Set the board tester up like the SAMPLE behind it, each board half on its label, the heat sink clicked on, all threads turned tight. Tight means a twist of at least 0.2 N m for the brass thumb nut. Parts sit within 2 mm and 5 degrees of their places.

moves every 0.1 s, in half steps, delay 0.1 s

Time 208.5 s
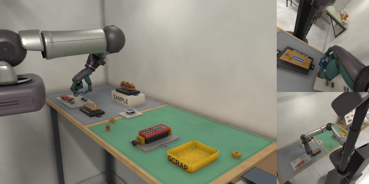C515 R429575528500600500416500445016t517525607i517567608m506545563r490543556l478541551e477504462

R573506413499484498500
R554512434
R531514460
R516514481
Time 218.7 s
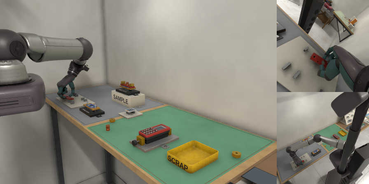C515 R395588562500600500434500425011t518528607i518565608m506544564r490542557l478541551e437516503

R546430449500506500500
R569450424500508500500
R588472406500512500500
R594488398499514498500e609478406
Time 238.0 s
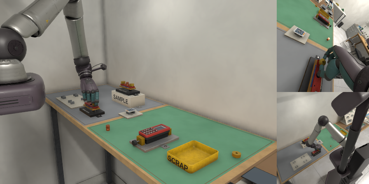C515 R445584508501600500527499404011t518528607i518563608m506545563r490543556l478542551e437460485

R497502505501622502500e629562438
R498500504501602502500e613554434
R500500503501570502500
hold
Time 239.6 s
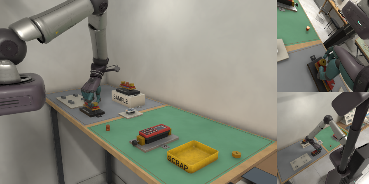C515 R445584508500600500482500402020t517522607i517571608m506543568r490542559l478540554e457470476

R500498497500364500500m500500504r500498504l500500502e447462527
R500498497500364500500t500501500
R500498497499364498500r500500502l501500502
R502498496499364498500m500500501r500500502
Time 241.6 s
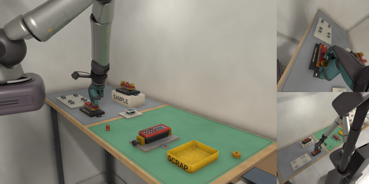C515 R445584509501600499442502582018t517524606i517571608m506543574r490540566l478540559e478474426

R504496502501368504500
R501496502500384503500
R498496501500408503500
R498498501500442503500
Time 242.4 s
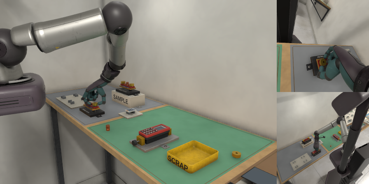C515 R446584509500600500400500504018t517524606i517571608m506543574r490540566l478540559e483489436

hold
R502500499t501505500i501494500
R502500499500502500500
R502500499500504500500t500504500i501495500
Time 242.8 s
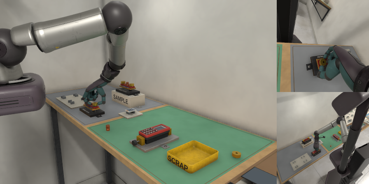C515 R446584510500600500400500504013t518527607i517566608m506543574r490540566l478540559e483489436

R500498500500506500500t499497500i500494500
R499498498500510500500t499498499i500498499
R499498498500518500500t500502498i501496497m500500498r500500498l501500499
R502500499500538500500t500507498i501493496m500500497r500500497l501500497
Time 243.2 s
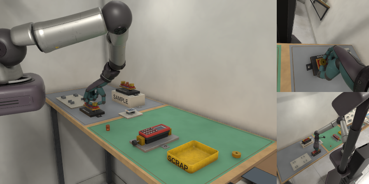C515 R446584510500600500400500510013t517526606i518564608m506543574r490540566l479540559e483488435

R502498499500562500500t501505499i501495498m500500497r500500497
R503498497500590500500t501505499i501494498m500500497r500500497l500500498
R502498496500614500500m500500497r500500497l500500498
R502498496500632500500i501493497m500500497r500500497l500501498
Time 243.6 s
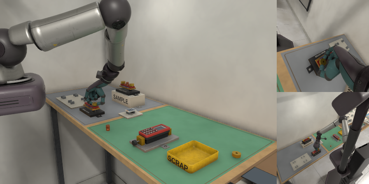C515 R446584510500600499414501552010t518528606i518564608m506543570r490540562l479540556e481482427

R499500496500640500500i501492497m500500497r500500497l501501498
R496500495501644502500t500506497i501491496m500500497r500501497l500501498
R496500495503644500500m500500497l500501498
R497500497502644499500i502491496m500500497r500501498l500500498e392388654
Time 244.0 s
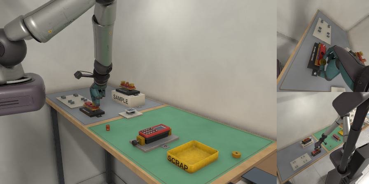C515 R447584509498600499478501598010t516528606i518564608m506543566r490541558l478541553e471461433

R497498497500646497500m500501498r500501498l500501498
R499498498499644496500m500501498e392448662
R499498496498642494500
R497500497496640495500t502507497m500501499r499501499
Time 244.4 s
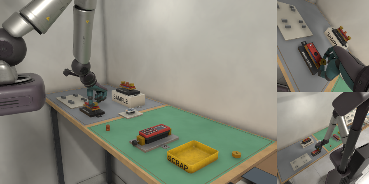C515 R447584509498600501557500582011t516528607i518564608m506544563r490542556l478542551e454450458

R497500497497638497500e424504608
R496500498497640497500
R496500498499642498500e467530568
R494500500497644500500
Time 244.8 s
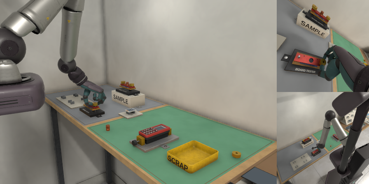C515 R447584508500600501599500517011t517528607i518563608m506545563r490542556l478542551e443452473

R493500501498644501500
R493500501498644501500
R494502502500646503500
R494502502500646503500
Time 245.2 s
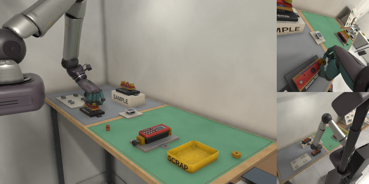C515 R446584508501600501580499439011t516528607i518563608m506545563r490542556l478542551e444459480

R495500504500646503500
R495500504500646503500
R497502505501646502500
R498502504501636502500
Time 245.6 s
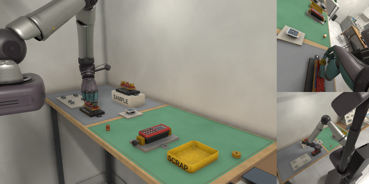C515 R445584508501600500509500400011t516528607i518563608m506545563r490542556l478542551e451466480

R498502504501616502500e564536458
R500500503501586502500e561534455
R501500502501552502500
hold
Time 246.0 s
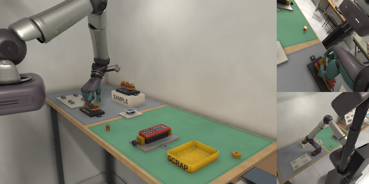C515 R445584509501600499455499410011t516528607i518564608m506545563r490542556l478542551e460471474

hold
Rt503507496i501491496r500501500
hold
Rt502506497i501492497
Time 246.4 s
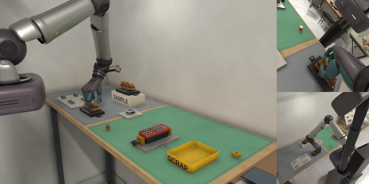C515 R445584509500600499452499412011t517528607i518564608m506545563r490543556l478542551e461471473

Rt500503499i501497499e507506496
R500500500503498500500t499499500i501501500r500499500
R500502500503494500500t498497500i500503500e515516493
R497502500503490500500t499495500i500505499e513516494
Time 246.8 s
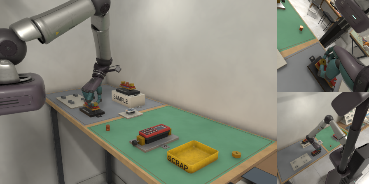C515 R445584509500600499453499412013t516527607i518565609m506545563r490542556l478542551e462472472

R497502500503476500500t500494500i499506499m500499504r500498502l501498502
R497500500501458502500t500497500m500498507r500498506l500499503
R497500497500428500500t501500500i499502500m500498507r500499506l501498505
R499498496500398500500m500500506l500499504
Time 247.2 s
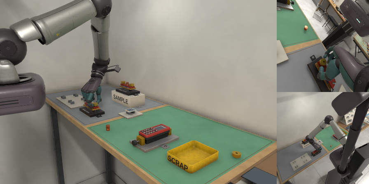C515 R445584509500600500472500404020t516522607i517571608m506543569r490540561l478540554e462473473

R499498496502376499500m500501505r500500502e455472534
R500498497500366500500i500499500r500500502l500500502
R500498497500364500500m500500502r500500502e452456521
R502498496500362500500r500500502l500500502
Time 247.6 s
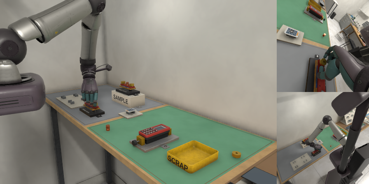C515 R446584509500600500543501410019t517523607i517570608m506544574r490540564l478540558e455468478

R502498496500362500500r500500502
R500498497502362499500
R502496499502364499500l501500501
R502496499502364499500
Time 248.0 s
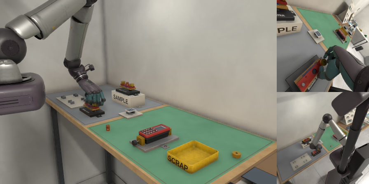C515 R446584508499600500595501468019t517523607i517570608m506544574r490540566l478540559e450460476

R500498497500362500500l501499501
R500498497500362500500e513466439
R499498498500362500500
R499498498502364499500
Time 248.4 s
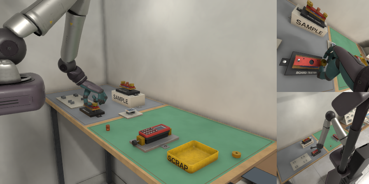C515 R447584509499600499590501544019t517523607i517570608m506544574r490540566l479539560e451453467

R499498498503364500500e554492398
R497498500503362500500
R499498498501362502500
R500500497501362502500
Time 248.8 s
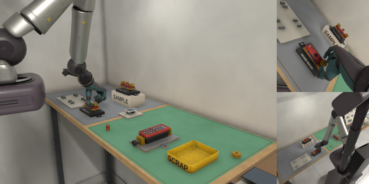C515 R446584510499600499531501595019t517523607i517570608m506544574r490540566l479539560e460453450

R505500496502362499500
R509498495502364499500e592606365
R512498495503364500500e581620395
R510496499503364500500e567622442
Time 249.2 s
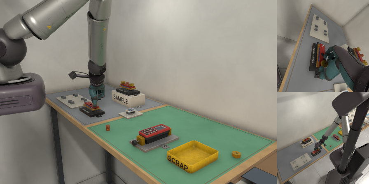C515 R445585509501600498454502589019t517523607i517570608m506544574r490540566l479539560e474466430

R507496502503364503500
R503496503501366502500
R501498502500380503500
R500498500500402503500
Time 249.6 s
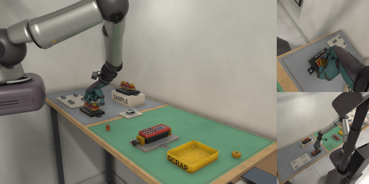C515 R446584509501600500405501533019t517523607i517570608m506544574r490540566l479539560e481482432

R500498500500436503500
R498498501500466500500
hold
R499498498
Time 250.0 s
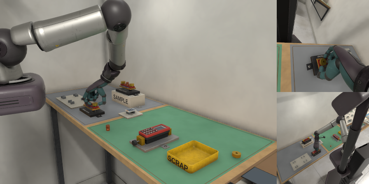C515 R446584510500600500400500504019t517523607i517570608m506544574r490540566l479539560e482486438

hold
hold
Rt500505500i500495500
R499498498500502503500
R499498498500504503500i501495500
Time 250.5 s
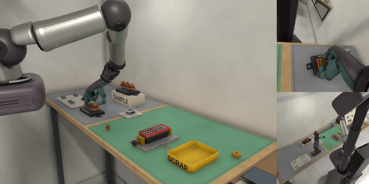C515 R446584510500600500400500504014t517526607i517567608m506544574r490540566l479539560e482486438

R499498498501508502500t500500499i501495500
R497498497500516500500t500498499i500499499
R497500497500526500500t500501498i500497498m500500499r500500499l500500499
R500500497500550500500t501506498i501495497m500500497r500500497l500500497
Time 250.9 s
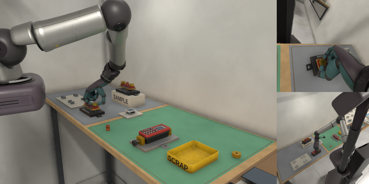C515 R446584510499600500401500512013t517526606i518564607m506544574r490540566l479539560e482486436

R500498497500574500500t501508497i501493497l501500497
R502498496500602500500t501507498m500500497r500500497
R500498494500624500500t501508497i501492497m500500497r500500497l501501497
R499498496500638500500m500500497
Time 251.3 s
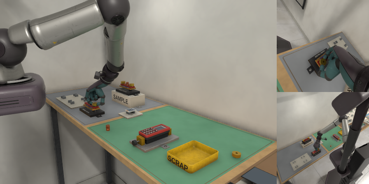C515 R446584510500600500419500559011t517528606i518564607m506544570r490540562l479539556e480478428

R496500495500644500500m500500497r500500497l500500498
R496500495500646500500m500500497r500500497l500500498
R496500495502646499500e415392619
R497498497502646499500t503507497m500500497r500501498l500501498
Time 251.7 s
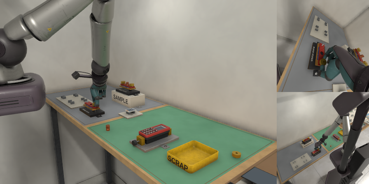C515 R447584509498600500488500599011t515528606i518564607m506544566r490540559l479540553e469460436

R497498497500646497500
R497498497499646496500e417468649
R497500497496646495500t504508497m500501498r500501498l500501499
R497500497496646495500e434506623
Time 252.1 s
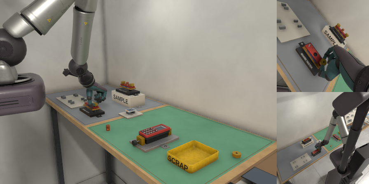C515 R447584509498600501565500576011t515528607i518564608m506544564r490541557l479541552e456453458

R496500495497646497500
R495500497497646497500t503508496r499502499l500501499
R493500498497646500500
R492500499497646500500
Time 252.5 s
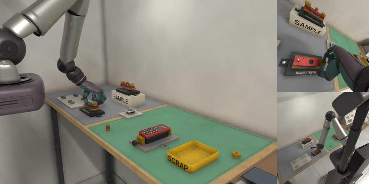C515 R446584508501600501600499503011t517528607i518564608m506545563r490543556l478542551e449456473

R493500501498646501500e510552542
R493500501498646501500
R494500502500646503500
R494500502500646503500
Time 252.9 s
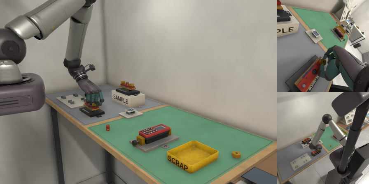C515 R446584508501600500570500428011t517528607i518564608m506545563r490543556l478542551e451464478

R495500504500646503500
R497500503498646501500
R497500503500642500500
R500500503500624500500
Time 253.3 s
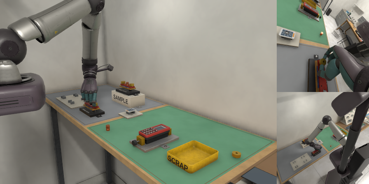C515 R445584509501600499495499400011t518528607i518564608m506545563r490543556l478542551e458471477

R498500501501598502500e544522462
R500500500501562502500
hold
hold
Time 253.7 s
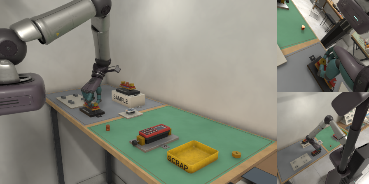C515 R445584509500600499453499412011t518528607i518564608m506545563r490543556l478542551e463473472

hold
hold
Rt501506498i501493498
R499500498500498500500t500502499i500498499
R499500498500494500500t500499500i500501500
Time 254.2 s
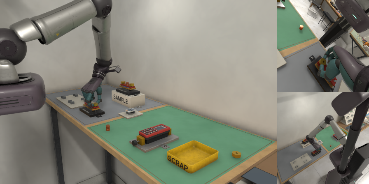C515 R445584509500600499452499412011t518528607i518564608m506545563r490543556l478542551e463473472

R499500498500488500500t500496500i500503500
R499500496501474502500t500494502i500505500
R499498496501454502500t499494501i499506500m500499505r500498504l500498503
R499498496502422499500t499498499i499504499m500498507r500499504l500499503
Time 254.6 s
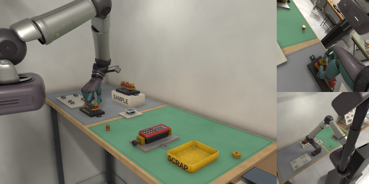C515 R445585509499600499464499407019t517522608i517570608m506544564r490542557l478542551e462473473

R499498496502394499500i500501500m500498507r500498507l501498506
R499498496502374499500t500502499m500500506r500500504l501499503
R502498496500366500500t500501500m500501504r500500504l501498503
R502498496499362498500m500501503r500500502l501499503
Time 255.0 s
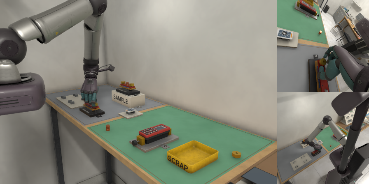C515 R445585508500600500528500404019t517523606i517571608m506543572r490541563l479539556e456470477

R500498497499362498500r500500502
R500498497499362498500r500500502
R500498497500362500500
R502498496502362499500r500499501
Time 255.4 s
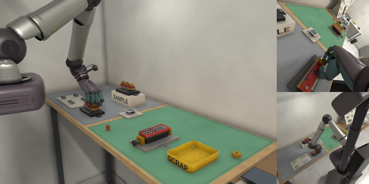C515 R446585508500600499588500453019t517523607i517571608m506543574r490541565l479539559e451463477

R500498497502364499500
R500498497502364499500e505458448
R499498498500362500500
R499498498500362500500
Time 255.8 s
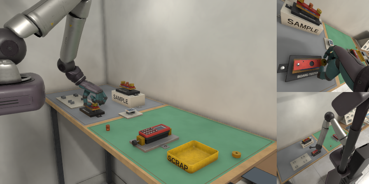C515 R446585509500600500596500530019t517523607i517571608m506543574r490540566l479539559e451456469

R499498498501362502500e542480405
R499498498501362502500
R500498500501362502500
R500498497503362500500
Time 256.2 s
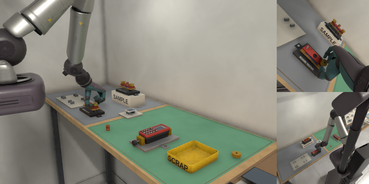C515 R446584509500600500554500584019t517523607i517571608m506543574r490540566l479539559e456453458

R500498497503364500500
R505498496502364499500
R507498496502364499500e589612367
R510498496502364499500e580628399
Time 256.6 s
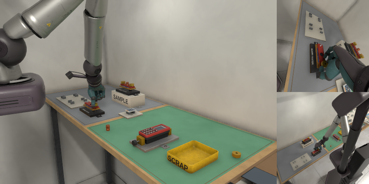C515 R445585509500600499469501595019t517523607i517571608m506543574r490540566l479539559e472463433

R510498499501364502500e568630444
R508496501501364502500e551620495
R504496502501366502500
R501498502500384503500
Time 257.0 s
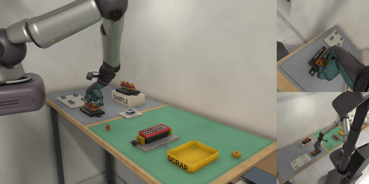C515 R446585509501600500411501545019t517523607i517571608m506543574r490540566l479539559e481482428

R498498501500408503500
R498498501500442503500
hold
hold
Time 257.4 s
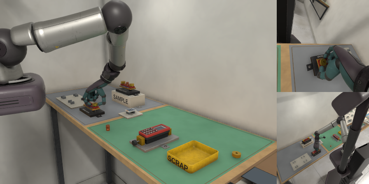C515 R446585509500600500400500505019t517523607i517571608m506543574r490540566l479539559e482488436

hold
hold
Rt501505500i500495500
R499498498499502498500
R499498498499504498500i501495500
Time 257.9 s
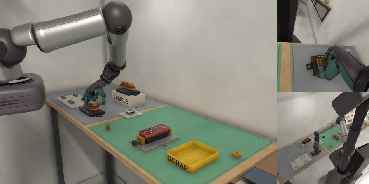C515 R446584510500600500400500504014t517526607i517567608m506543574r490540566l479539559e482488437

R499498498499508498500t500498500i501495500
R499498498500516500500i501495500
R500498497502526499500t500499499i500499499
R502500496502550499500t500504498i500497498m500500499r500500499
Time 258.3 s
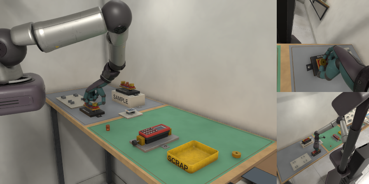C515 R446584510500600499401500512014t517524607i518563608m506543574r490540566l479539559e482487435

R503500497502574499500t501507498i501495497m500500497r500500497l500501498
R503500497500602500500t500508497i501492496l501500497
R502498496500624500500t501506498m500500497r500500497l501500497
R499498496500638500500t501508497i502491496m500500497r500500497l501500498
